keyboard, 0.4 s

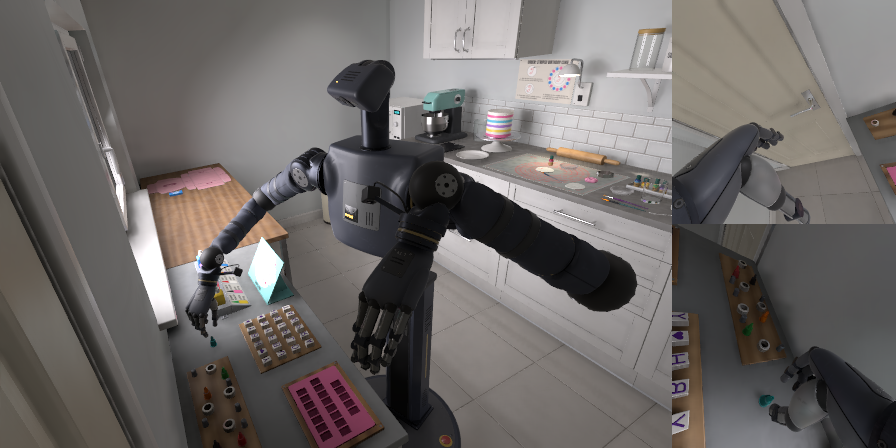R -457 788 928, 0 100 0, -30 0 -95, 21, tips 15 22 125, 15 72 126, 7 43 74, -10 40 66, -21 39 59. L 44 386 424, 0 100 0, 67 0 74, 96, tips 15 12 123, 21 -106 124, 4 -106 125, -13 -107 122, -28 -104 102. Base. Camera 860, -3 44 90, 100 7 0

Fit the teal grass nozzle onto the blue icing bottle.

R> f4 s1 e10
